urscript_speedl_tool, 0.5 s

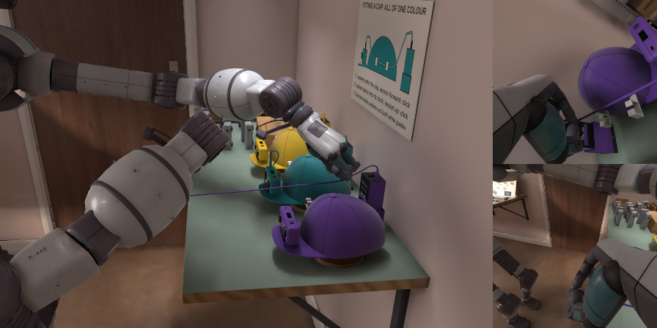R -222 456 878, -48 88 -5, -10 0 99, 0, tips 24 43 134, 27 70 136, 9 56 78. L 242 428 940, 54 83 14, -46 14 88, 0, tips 24 -48 133, 28 -65 135, 8 -55 93. Base. Camera 573, 0 39 92, 100 0 0

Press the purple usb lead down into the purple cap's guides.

speedl(in_tool([-0.043, 0.003, 0.015, 0.00, 0.00, 0.00]), a=5) # right
rq_move(255) # right
set_thumb([0.002, 0.007, -0.003]) # right
set_index([0.002, -0.003, -0.001]) # right
set_middle([0.000, 0.000, 0.000]) # right
speedl(in_tool([0.004, -0.005, 0.056, 0.00, 0.00, 0.00]), a=5) # left
rq_move(255) # left
set_thumb([-0.001, -0.011, 0.001]) # left
set_index([0.000, 0.000, 0.000]) # left
set_middle([0.000, 0.000, 0.000]) # left
set_base([0.000, 0.000, 0.000])
